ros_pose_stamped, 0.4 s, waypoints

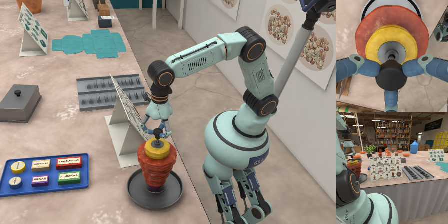R -73 -540 300, 0 0 -100, 50 86 1, 31, tips 0 -24 132, 21 11 132, -21 11 132. Base. Camera 695 -1119 1060, -64 52 -56, 59 80 6
pose: {position: {x: -0.0729, y: -0.5399, z: 0.2996}, orientation: {x: 0.261, y: 0.965, z: 0.002, w: 0.002}}
gripper: {position: 0.0310}
thumb: {thumb_x: 0.0000, thumb_y: -0.0241, thumb_z: 0.1319}
index: {index_x: 0.0206, index_y: 0.0106, index_z: 0.1317}
middle: {middle_x: -0.0205, middle_y: 0.0109, middle_z: 0.1317}
base: {forward: 0.0000, left: 0.0000, turn_left: 0.000}

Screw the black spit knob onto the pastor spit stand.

pose: {position: {x: -0.0729, y: -0.5400, z: 0.2912}, orientation: {x: 0.261, y: 0.965, z: 0.002, w: 0.002}}
gripper: {position: 0.0161}
thumb: {thumb_x: 0.0000, thumb_y: -0.0182, thumb_z: 0.1289}
index: {index_x: 0.0145, index_y: 0.0058, index_z: 0.1277}
middle: {middle_x: -0.0128, middle_y: 0.0070, middle_z: 0.1275}
